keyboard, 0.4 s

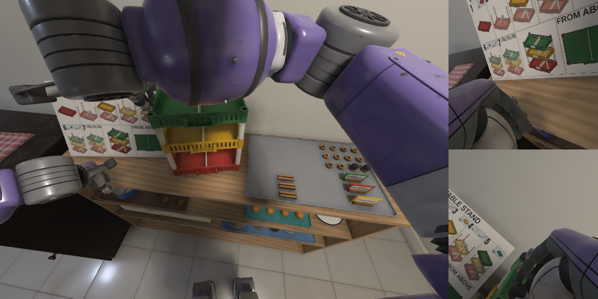R -176 194 309, -9 93 35, -26 -36 90, 14, tips 16 31 124, 24 61 126, 6 59 125, -11 43 55. L -368 432 218, 0 100 0, 70 0 -72, 26, tips 15 -26 124, 23 -68 125, 6 -67 126, -10 -40 66. Base. Head -4 50. Camera 529, 0 76 64, 100 0 0

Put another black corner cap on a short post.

R> a9 f8 w1 i1 e1 x14 L> x1
